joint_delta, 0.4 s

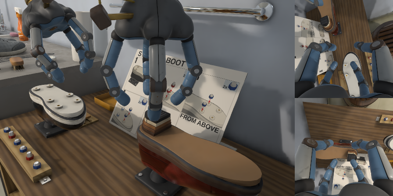R joints -54 67 95 115 114 96 74, 594 -275 271, 1 1 -100, 72 70 2, 86, tips 0 -58 179, 47 0 179, 0 47 179, -47 0 179. L joints 43 75 -105 113 -106 53 -84, 602 -14 270, 8 -49 -87, -92 -37 12, 84, tips 0 57 179, 46 0 179, 0 -46 179, -46 0 179. Torso joints 495. Camera 284 -515 434, 72 58 -39, 63 -77 2

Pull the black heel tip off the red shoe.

R504486478438509498395473t500515497i483500495m500483495r517500495 L516474494451593443250467t500479496i477500493m500523493r523500493
